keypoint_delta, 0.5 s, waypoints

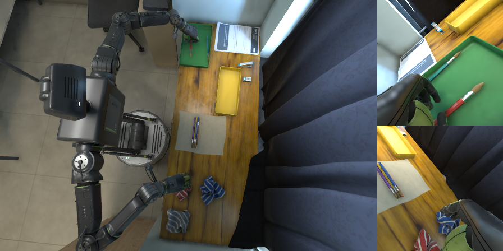R -63 970 -73, -1 100 0, 96 1 27, 96, tips 15 -12 123, 21 106 124, 4 106 125, -13 107 122, -28 104 102. L 16 1139 805, 1 100 0, -99 1 12, 10, tips 17 -29 106, 18 -63 107, 6 -43 73, -10 -40 65, -21 -39 59. Base. Camera 1922, 0 98 20, 100 0 0

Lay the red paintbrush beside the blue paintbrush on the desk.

R500500500 L499509501492499498502499501t501499501i500498501m500500501r500500500l500500501 B500500500
